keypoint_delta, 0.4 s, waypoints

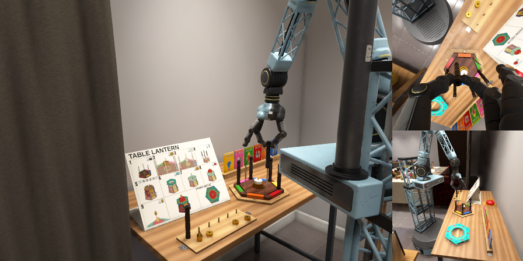R 306 309 1145, -4 100 2, -94 -4 34, 11, tips 0 -18 175, 30 95 177, 0 16 177, -30 94 176. Base. Camera 1377, 0 21 98, 100 2 0

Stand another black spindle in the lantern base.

R499564501490499503510500496t500511495i500500499m500481492r500500500 B500500500
